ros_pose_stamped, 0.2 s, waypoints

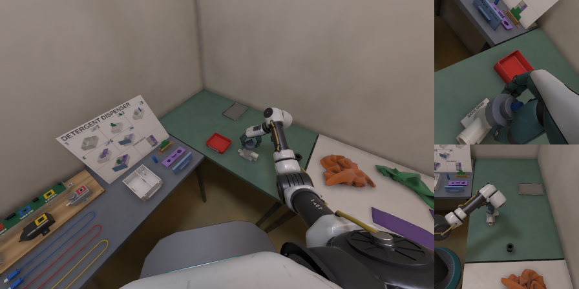R 546 -287 98, 0 0 -100, 43 90 0, 48, tips 15 14 124, 24 78 125, 6 78 125, -10 43 56, -22 42 51. Base. Camera 70 -18 719, 63 -11 -77, -17 -98 0
pose: {position: {x: 0.5462, y: -0.2871, z: 0.0979}, orientation: {x: 0.221, y: 0.975, z: -0.001, w: 0.002}}
gripper: {position: 0.0484}
thumb: {thumb_x: 0.0152, thumb_y: 0.0145, thumb_z: 0.1243}
index: {index_x: 0.0239, index_y: 0.0779, index_z: 0.1252}
middle: {middle_x: 0.0060, middle_y: 0.0779, middle_z: 0.1255}
ring: {ring_x: -0.0104, ring_y: 0.0429, ring_z: 0.0558}
little: {little_x: -0.0219, little_y: 0.0416, little_z: 0.0513}
base: {forward: 0.0000, left: 0.0000, turn_left: 0.000}

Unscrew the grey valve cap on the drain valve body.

pose: {position: {x: 0.5463, y: -0.2871, z: 0.0985}, orientation: {x: 0.063, y: 0.998, z: -0.001, w: -0.003}}
gripper: {position: 0.0335}
thumb: {thumb_x: 0.0148, thumb_y: 0.0259, thumb_z: 0.1228}
index: {index_x: 0.0234, index_y: 0.0724, index_z: 0.1247}
middle: {middle_x: 0.0060, middle_y: 0.0724, middle_z: 0.1245}
ring: {ring_x: -0.0107, ring_y: 0.0433, ring_z: 0.0555}
little: {little_x: -0.0213, little_y: 0.0411, little_z: 0.0517}
base: {forward: -0.0001, left: 0.0000, turn_left: 0.000}
